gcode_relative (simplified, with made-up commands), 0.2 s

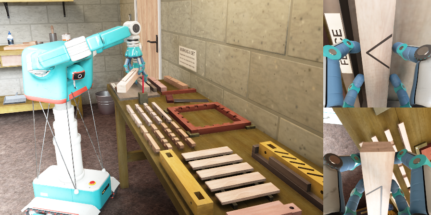R 533 -155 198, 4 -1 -100, 77 -63 4, 51, tips 0 -32 122, 32 0 122, 0 33 123, -32 0 123. L 412 273 46, 5 3 -100, -24 -97 -5, 63, tips 0 38 123, 39 0 123, 0 -39 122, -38 0 122. Base. Camera 1034 -1607 508, -23 92 -31, 97 24 -2

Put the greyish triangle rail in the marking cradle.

T1 G91 G1 X0.0 Y0.0 Z0.0 A0.0 B0.0 C0.0 S36.5
T2 G91 G1 X-0.7 Y-0.4 Z3.3 A5.3 B-8.5 C0.1 S69.8
